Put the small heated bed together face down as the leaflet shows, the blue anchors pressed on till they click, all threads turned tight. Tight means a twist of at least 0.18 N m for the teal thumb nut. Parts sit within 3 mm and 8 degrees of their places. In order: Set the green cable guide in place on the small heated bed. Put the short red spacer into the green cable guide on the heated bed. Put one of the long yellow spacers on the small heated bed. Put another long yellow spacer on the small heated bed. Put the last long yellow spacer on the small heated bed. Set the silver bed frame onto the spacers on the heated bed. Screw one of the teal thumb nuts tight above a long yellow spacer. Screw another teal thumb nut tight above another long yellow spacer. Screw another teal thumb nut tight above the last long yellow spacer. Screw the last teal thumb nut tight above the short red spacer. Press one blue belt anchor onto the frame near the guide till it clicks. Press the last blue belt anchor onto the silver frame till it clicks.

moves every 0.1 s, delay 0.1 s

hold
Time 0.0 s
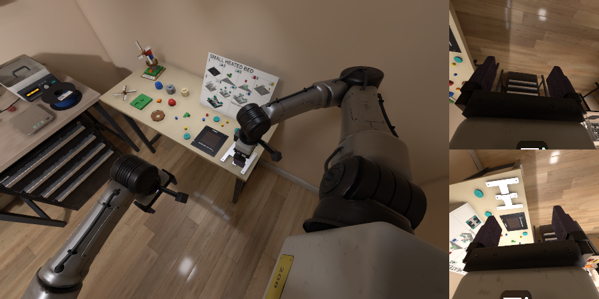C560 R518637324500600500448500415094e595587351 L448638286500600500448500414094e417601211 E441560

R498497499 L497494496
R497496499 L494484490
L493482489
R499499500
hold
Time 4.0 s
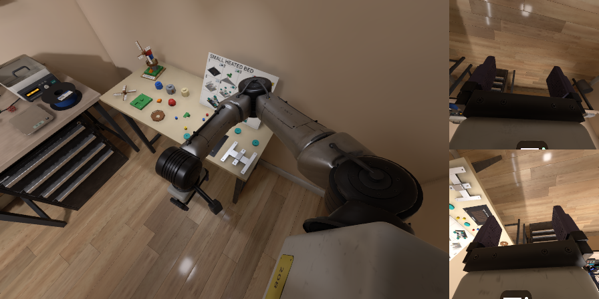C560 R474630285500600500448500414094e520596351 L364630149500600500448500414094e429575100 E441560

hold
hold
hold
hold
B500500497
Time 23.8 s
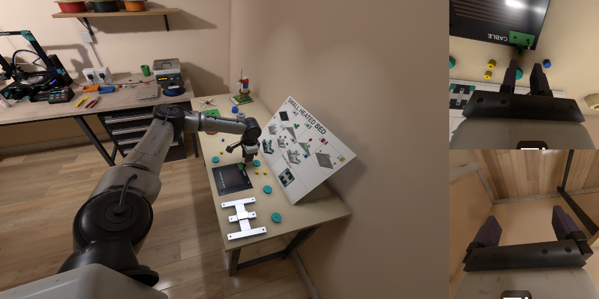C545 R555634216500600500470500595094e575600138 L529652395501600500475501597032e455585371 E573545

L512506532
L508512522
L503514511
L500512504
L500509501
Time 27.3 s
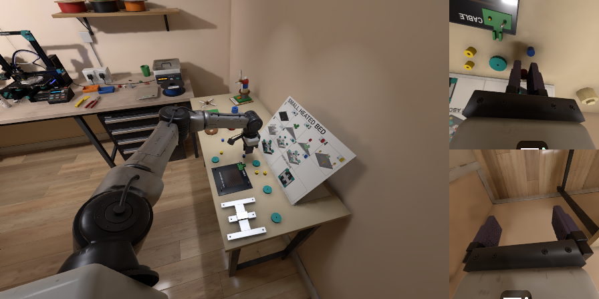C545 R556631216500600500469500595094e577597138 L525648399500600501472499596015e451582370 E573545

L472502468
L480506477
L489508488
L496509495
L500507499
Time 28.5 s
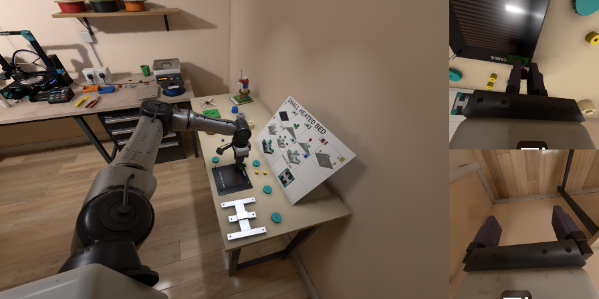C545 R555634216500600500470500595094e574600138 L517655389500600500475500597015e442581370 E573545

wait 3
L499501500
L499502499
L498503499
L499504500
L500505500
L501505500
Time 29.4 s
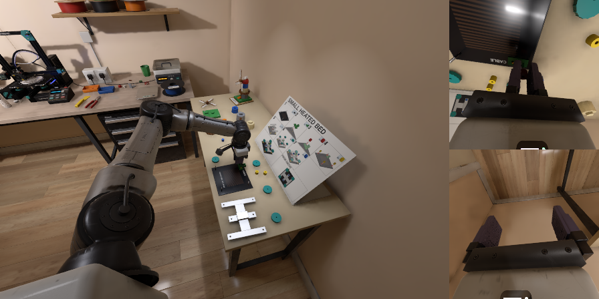C545 R555634216500600500470500595094e574600138 L517656389500600500475500597015e442581370 E573545

L500506500
L500505500
L500505500
L500505500
L500505500
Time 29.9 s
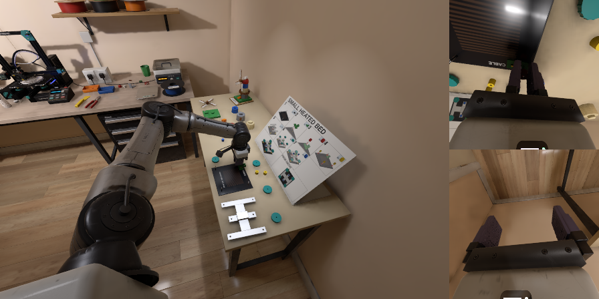C545 R555634216500600500470500595094e574600138 L517659389500600500475500597015e443582370 E573545

L500505500
L500505500
L500505500
L500505500
L500505500
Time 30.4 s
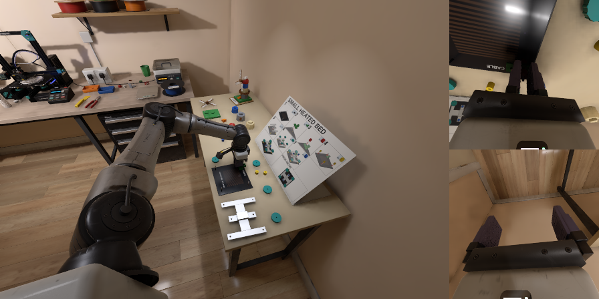C545 R555634216500600500470500595094e574600138 L517661389500600500475500597015e444583370 E573545

L500504500
hold
hold
L500501500500500500510
L500501500500500501507
hold
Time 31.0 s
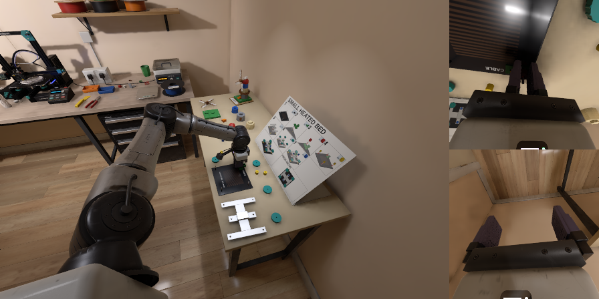C545 R555634216500600500470500595094e574600138 L517663389500600500475500597015e444584370 E573545

L500501500500500500500
hold
hold
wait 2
L500489499
L498478500500500500510
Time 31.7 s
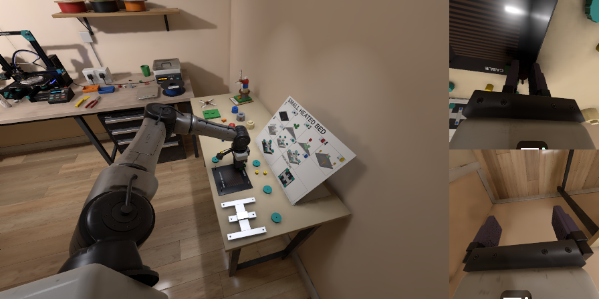C545 R555634216500600500470500595094e574600138 L517663389500600500475500597021e444584370 E573545

L491472509
L481475520
L473484528
L469494531
L468500533500499500500
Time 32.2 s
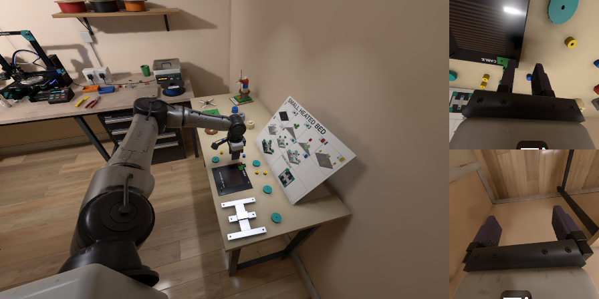C545 R555634216500600500470500595094e574600138 L510651396500600500475500597031e437578370 E573545

L468502532
L475507526
L483511517
L492513507
L498511502
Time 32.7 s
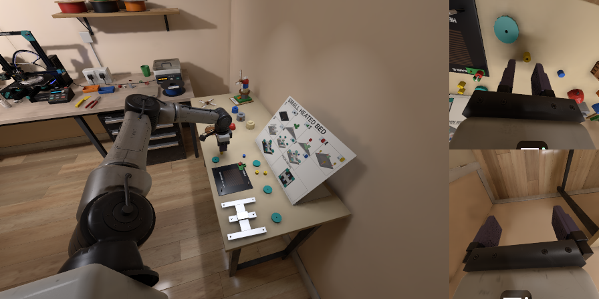C545 R555634216500600500470500595094e575600137 L496654410500600499474500597031e433576369 E573545

L500509500
L500507500
L500505500
hold
L500501500
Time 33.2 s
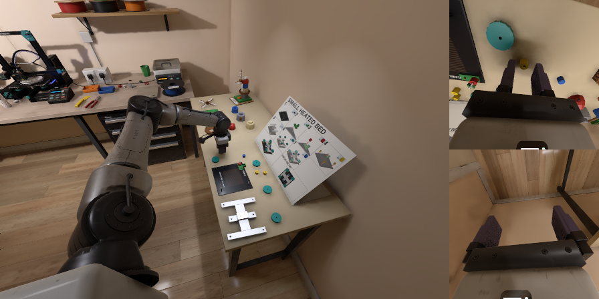C545 R555634216500600500470500595094e574600138 L495658410500600500474500597031e434577369 E573545

hold
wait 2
L501504500
L501508501
L501511500
L501511500
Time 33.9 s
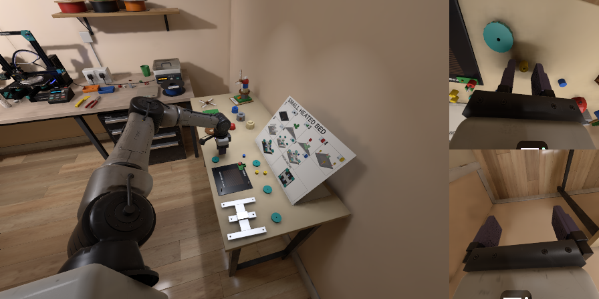C545 R555634216500600500470500595094e574600138 L496661411500600500474500597031e435578370 E573545

L500509500
L500506500
hold
hold
L500500500500500500468
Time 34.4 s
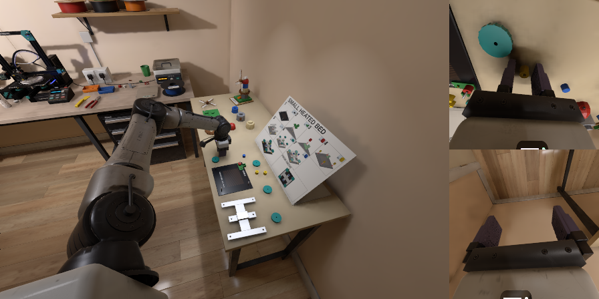C545 R555634216500600500470500595094e574600138 L496664410500600500474500597031e436580370 E573545

hold
hold
hold
hold
hold
hold
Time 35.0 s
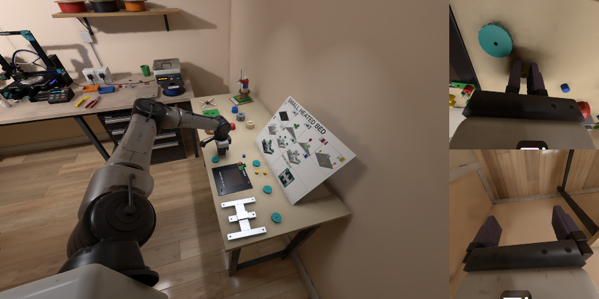C545 R555634216500600500470500595094e574600138 L496664410500600500474500597015e437580370 E573545

hold
L499489500
L499477498
L497469489
L495470477
L492479466
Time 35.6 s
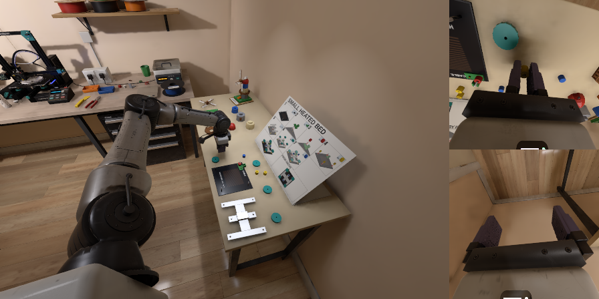C545 R555634216500600500470500595094e574600138 L495655407500600500474500597015e433576369 E573545

L491490459
L490497456
L491500457
L492504465
L494507474
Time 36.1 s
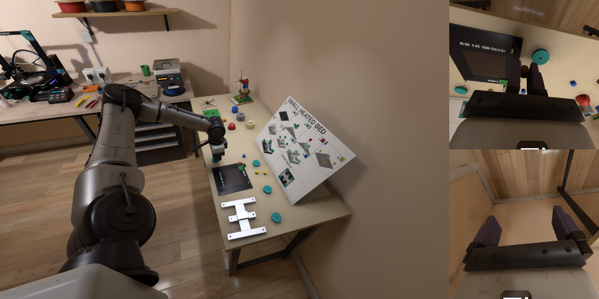C545 R555634216500600500470500595094e574600138 L490650386500600500474500597015e422566366 E573545

L497508487
L499508496
L500507500
L500504500
L500502500
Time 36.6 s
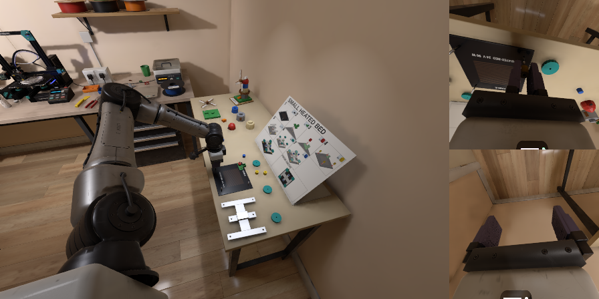C545 R555634216500600500470500595094e574600138 L489654381500600500474500597015e421565365 E573545

hold
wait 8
L500501499
L499503499
L499505499
L500505500
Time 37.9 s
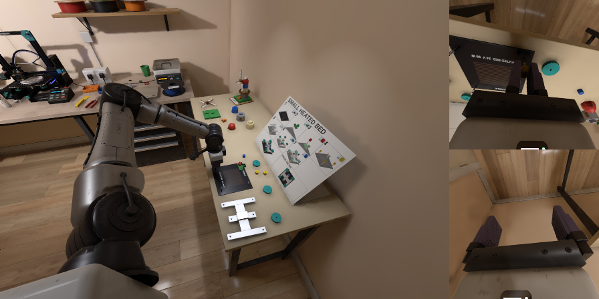C545 R555634216500600500470500595094e574600138 L489655381500600500474500597015e422566365 E573545

L501505500
L500506500
L500506500
L500506500
L500506500
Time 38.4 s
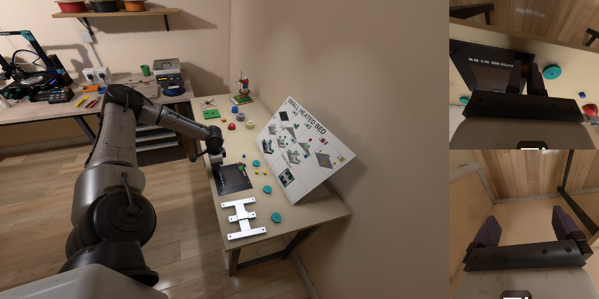C545 R555634216500600500470500595094e574600138 L489658381500600500474500597015e423567366 E573545

L500506500
L500506500
L500506500
L500506500
L500506500
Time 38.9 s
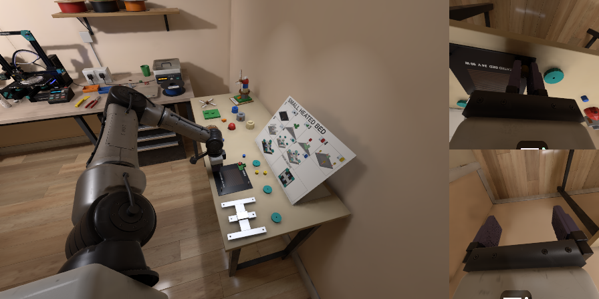C545 R555634216500600500470500595094e574600138 L489661381500600500474500597015e424568366 E573545

L500505500
L500504500
hold
L500501500
hold
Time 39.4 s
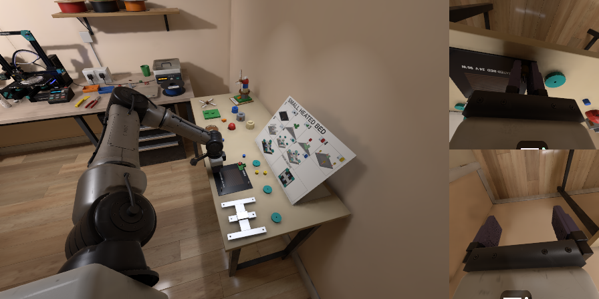C545 R555634216500600500470500595094e574600138 L489663381500600500474500597015e425569367 E573545

hold
L500501500500500500510
L500501500500500500508
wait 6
L500486500
L503472500500500500509
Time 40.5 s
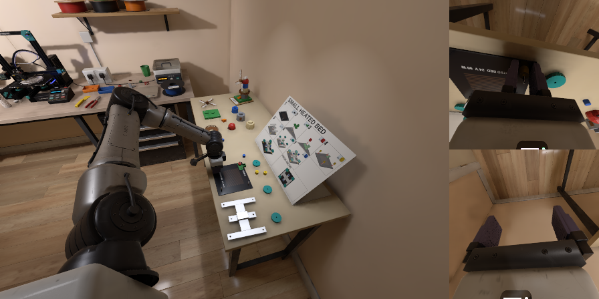C545 R555634216500600500470500595094e574600138 L489664381500600500474500597023e425569367 E573545

L518469499
L536475497
L550486495
L555495495
L556500495
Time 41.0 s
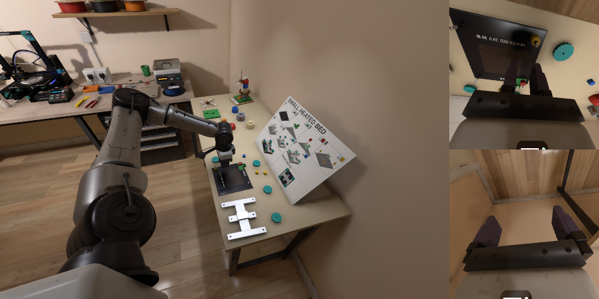C545 R555634216500600500470500595094e575600138 L502651380500600500474500597030e429571368 E573545

L556500495
L556500494e546527503
L555502494e549521501
L544506496e539518498
L529511498e528515497
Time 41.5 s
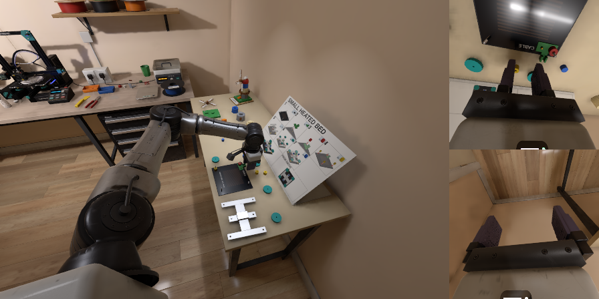C545 R555634216500600500470500595094e575600138 L531651377500600499474501597032e452586371 E573545

L513514499
L504512500
L500509501
L499507500
L500504499
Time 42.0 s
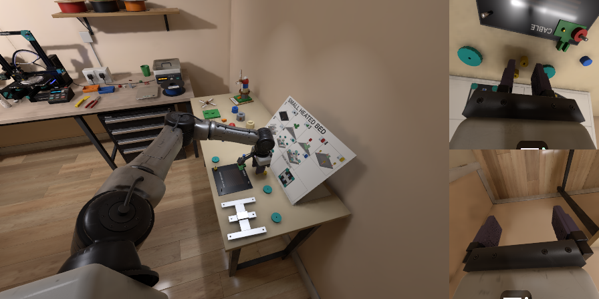C545 R555634216500600500470500595094e574600138 L539657377500600500474500596032e460591370 E573545

L500503499
hold
hold
hold
L499504501
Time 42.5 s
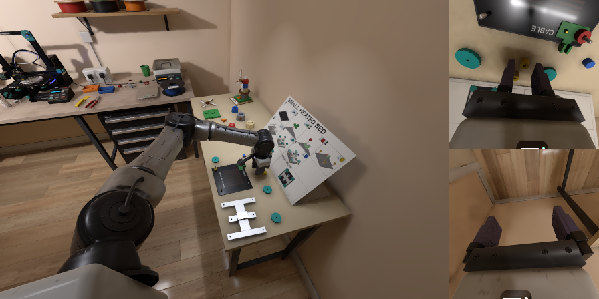C545 R555634216500600500470500595094e574600138 L539658377500600500474500597032e460592369 E573545

L499508501
L500511500
L501512500
L500509500
L499505500
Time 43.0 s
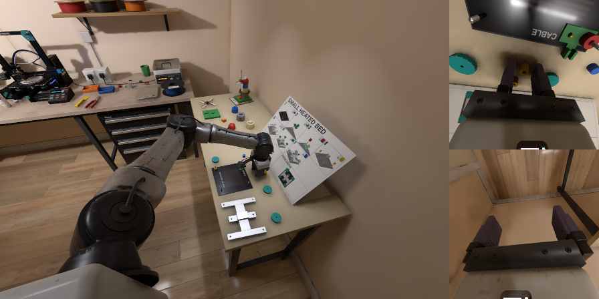C545 R555634216500600500470500595094e574600138 L539663377500600500474500597032e461594369 E573545

hold
L500501500
L501500500501500500468
hold
hold
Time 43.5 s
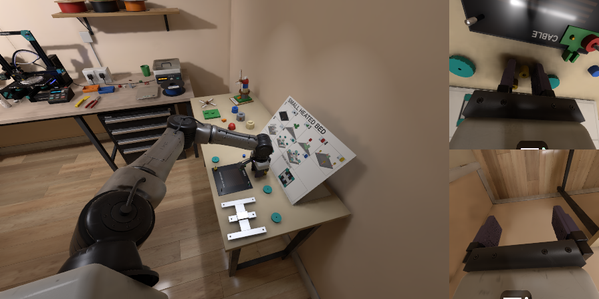C545 R555634216500600500470500595094e574600138 L539664377500600500474500597032e461594369 E573545

hold
hold
hold
hold
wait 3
L499488500
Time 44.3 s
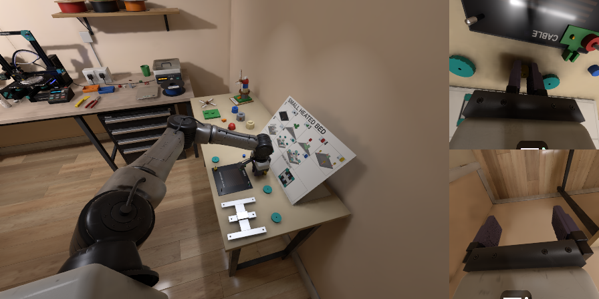C545 R555634216500600500470500595094e574600138 L539664377500600501474499597015e461594369 E573545

L498476498
L493468490
L487469480
L479479470
L475492465
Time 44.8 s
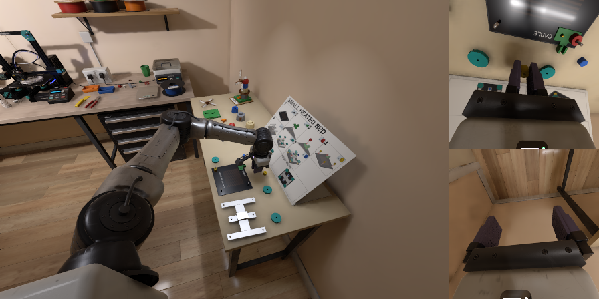C545 R555634216500600500470500595094e574600138 L536652373500600501474499597015e456589370 E573545

L478502468
L485506477
L493508488
L498508496
L500507499
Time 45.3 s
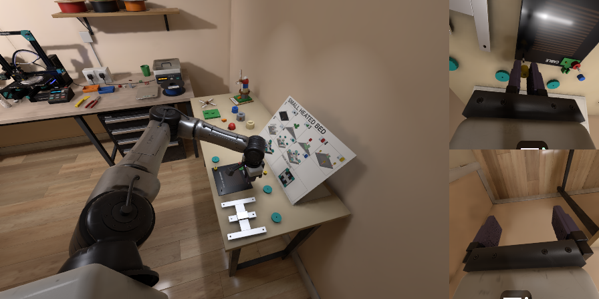C545 R555634216500600500470500595094e574600138 L527652359500600501474499597015e449586371 E573545

L500505500
hold
hold
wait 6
L499501500
L499502500
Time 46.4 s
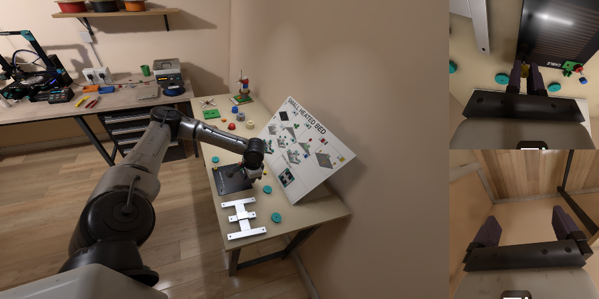C545 R555634216500600500470500595094e574600138 L527654359500600501474499597015e449587370 E573545

L499503499
L499504499
L500505500
L500506500
L500506500
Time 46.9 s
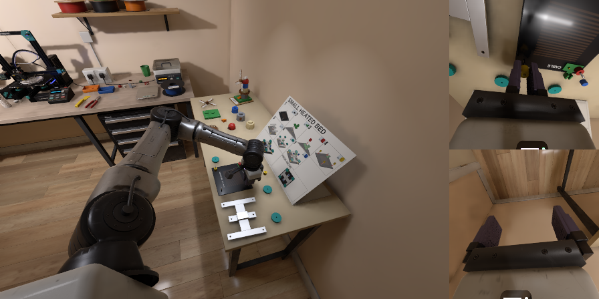C545 R555634216500600500470500595094e574600138 L527656359500600501474499597015e449587370 E573545

L500506500
L500506500
L500506500
L500506500
L500506500
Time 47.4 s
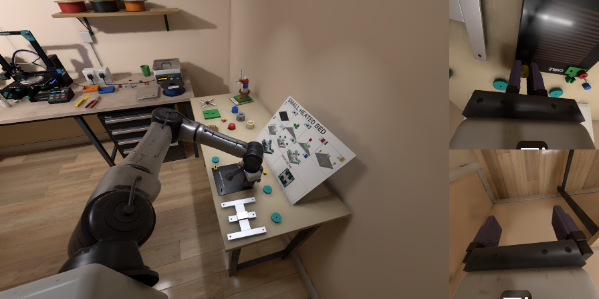C545 R555634216500600500470500595094e574600138 L527659359500600501474499597015e450588370 E573545

L500506500
L500506500
L500506500
L500506500
L500504500
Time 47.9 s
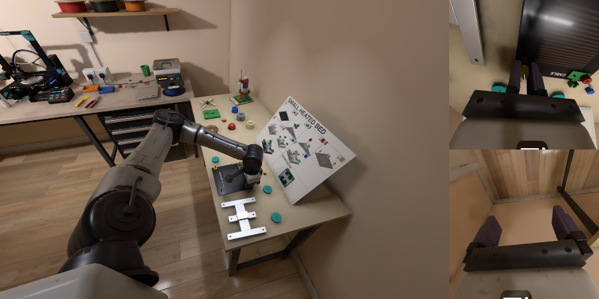C545 R555634216500600500470500595094e574600138 L527662359500600500474499597015e450590370 E573545

L500502500
hold
hold
L500501500500500500510
L500501500500500500508
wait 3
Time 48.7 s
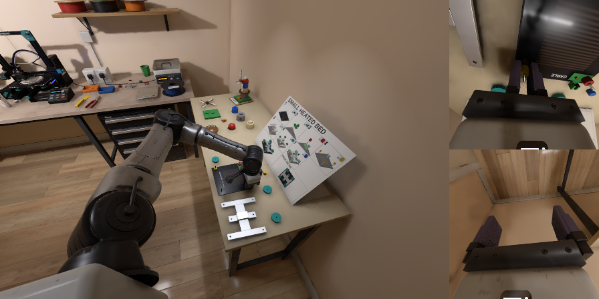C545 R555634216500600500470500595094e574600138 L527663359500600500474500597019e451590370 E573545

hold
hold
hold
L500489500
L501478501500500500509
L508471507
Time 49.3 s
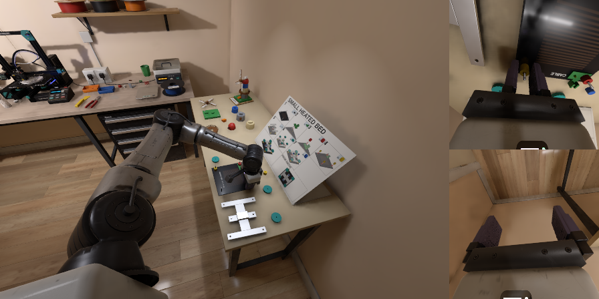C545 R555634216500600500470500595094e574600138 L527659359500600500474499597023e450589370 E573545

L518472513
L528482520e520502500
L533492524e528505499
L535499527
L534502526
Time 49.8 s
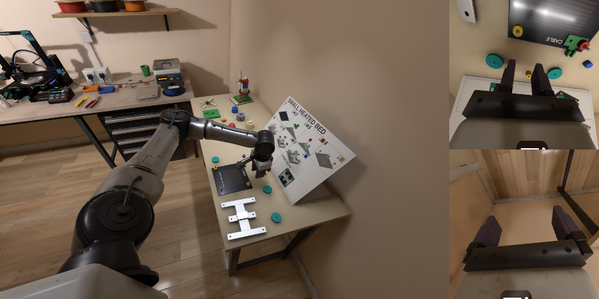C545 R555634216500600500470500595094e574600138 L539651368500600500474500597032e457589370 E573545

L527507520
L519511513
L508513507
L502512502
L500510500
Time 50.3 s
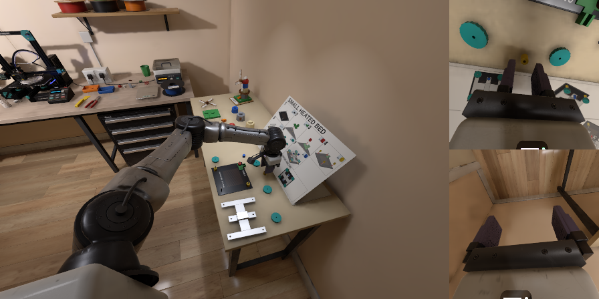C545 R555634216500600500470500595094e574600138 L549655376499600500474500596032e469594368 E573545

L500507500
L500504500
L500503500
hold
hold
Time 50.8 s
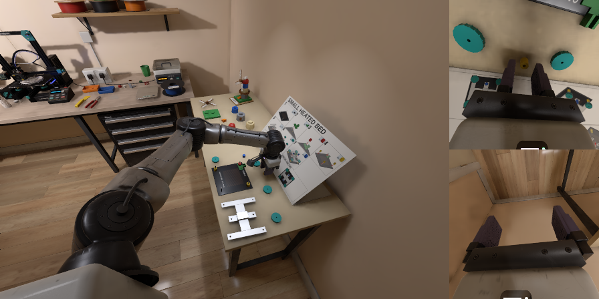C545 R555634216500600500470500595094e574600138 L549658376500600500474499597032e470595368 E573545

hold
L499504500
L499508500
L499511500
L500512500
L500509500500500499500
